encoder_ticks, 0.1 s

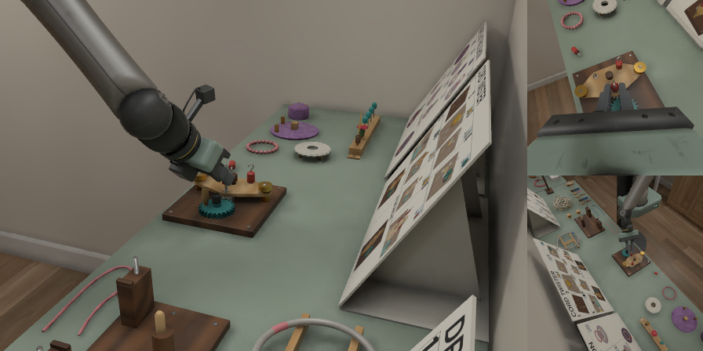R joints 16 34 -45 122 108 44 57, 447 -390 846, 67 -24 -71, -33 -94 1, 14. Torso joints 412. Camera -370 -765 1260, 85 31 -42, 34 -94 0
2225,2433,1540,3432,3281,2543,2700,14,412

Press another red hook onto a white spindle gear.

2227,2441,1543,3429,3289,2546,2694,8,412
